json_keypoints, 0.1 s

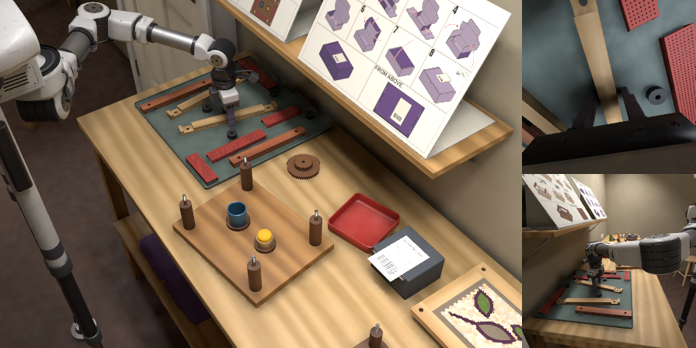R 724 14 819, 0 0 -100, -23 -97 0, 44. Base. Camera 49 -1279 2018, 37 61 -70, 83 -55 -4
{"arm": {"points": [723.3, 14.0, 939.5, 731.1, 45.0, 819.5, 716.4, -17.0, 819.4]}, "base": [0.0, 0.0, 0.000]}

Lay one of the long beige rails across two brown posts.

{"arm": {"points": [723.3, 14.0, 939.6, 726.5, 25.5, 819.6, 721.0, 2.3, 819.6]}, "base": [-0.2, 0.0, 0.000]}
